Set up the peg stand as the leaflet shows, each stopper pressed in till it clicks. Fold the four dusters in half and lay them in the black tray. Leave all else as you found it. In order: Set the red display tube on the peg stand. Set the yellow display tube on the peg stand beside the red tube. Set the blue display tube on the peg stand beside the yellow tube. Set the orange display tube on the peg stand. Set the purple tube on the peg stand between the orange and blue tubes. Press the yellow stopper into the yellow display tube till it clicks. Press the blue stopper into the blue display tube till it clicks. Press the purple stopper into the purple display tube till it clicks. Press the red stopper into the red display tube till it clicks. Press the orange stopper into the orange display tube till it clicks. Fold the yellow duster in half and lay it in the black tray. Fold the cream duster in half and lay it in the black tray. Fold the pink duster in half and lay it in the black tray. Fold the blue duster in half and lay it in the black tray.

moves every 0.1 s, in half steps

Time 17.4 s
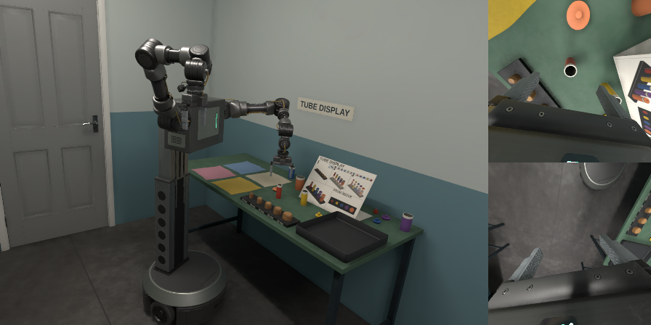C518 R457571581500600500545500589110e404504618 L569674748500600500600500493110e565573800

L500500500500500500500
L500500500
hold
L500502500500500500460
L500510500500500500460
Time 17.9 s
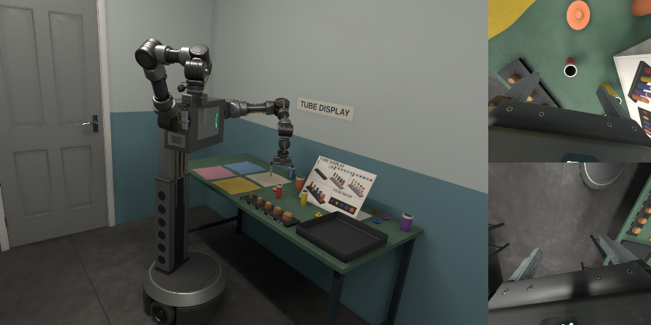C518 R457571581500600500545500589110e404504618 L569674748500600500600500493110e565573800

L501520503500500500460
L500534504
L502544505
L500554504
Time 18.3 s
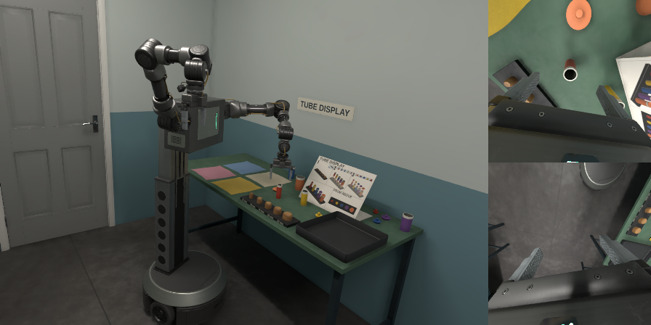C518 R457571581500600500545500589110e404504618 L569680749500600500600500493103e565577800

L501560503500500500460
L499560502500500500473
L502554501
L500546500
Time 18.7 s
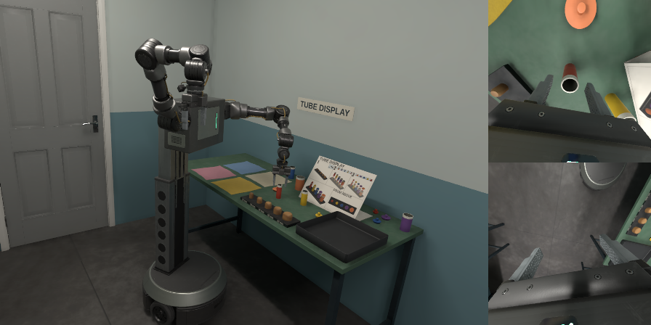C518 R457571581500600500545500589110e404504618 L569692749499600500600501493062e565586798

L500540500
L500530500
L500520500
L500510500
